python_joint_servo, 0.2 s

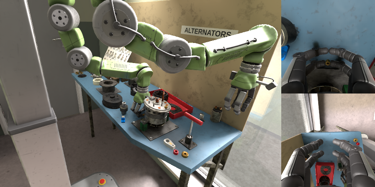R joints 22 6 47 51 132 131 -69, 526 -375 196, 0 0 -100, -100 1 0, 24, tips 19 -20 146, 18 20 147, -18 20 146, -18 -20 147. L joints -31 -3 6 81 149 101 2, 368 21 -2, 0 0 -100, 100 3 0, 0, tips 18 8 131, 18 -7 131, -18 -13 131, -18 13 131. Torso joints 844. Base. Camera -97 -591 500, 54 72 -43, 81 -58 4
right.servo_j([0.379, 0.102, 0.817, 0.897, 2.311, 2.285, -1.201])
right.gripper.move(0.024)
right.move_thumb(0.019, -0.020, 0.146)
right.move_index(0.018, 0.020, 0.147)
right.move_middle(-0.018, 0.020, 0.146)
right.move_ring(-0.018, -0.020, 0.147)
left.servo_j([-0.550, -0.052, 0.103, 1.420, 2.593, 1.771, 0.034])
left.gripper.move(0.000)
left.move_thumb(0.018, 0.008, 0.131)
left.move_index(0.018, -0.007, 0.131)
left.move_middle(-0.018, -0.013, 0.131)
left.move_ring(-0.018, 0.013, 0.131)
torso.move(0.844)
base.move(0.000, 0.000, 0.000)

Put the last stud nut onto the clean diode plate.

right.gripper.move(0.025)
right.move_thumb(0.019, -0.020, 0.147)
right.move_index(0.018, 0.020, 0.146)
right.move_middle(-0.018, 0.020, 0.147)
right.move_ring(-0.018, -0.020, 0.146)
left.move_thumb(0.018, 0.005, 0.128)
left.move_index(0.018, -0.001, 0.127)
left.move_middle(-0.018, -0.008, 0.127)
left.move_ring(-0.018, 0.008, 0.127)
